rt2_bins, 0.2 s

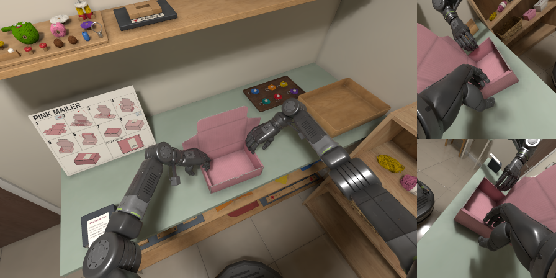R 582 -182 907, 1 9 -100, -7 99 9, 39, tips 15 19 124, 21 75 126, 4 72 124, -13 75 121, -27 77 109. L 558 92 907, 2 -8 -100, -12 99 -8, 39, tips 15 -20 124, 21 -75 125, 4 -72 124, -12 -75 122, -28 -77 109. Base. Camera 169 130 1640, 58 -13 -80, -28 -96 -4

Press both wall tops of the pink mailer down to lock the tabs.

0 128 128 139 128 128 128 142 128 128 128 128 128 128 128 129 129 128 128 128 128 128 128 129 127 139 128 128 128 144 128 128 128 128 128 128 128 128 128 128 128 128 128 128 128 128 128 128
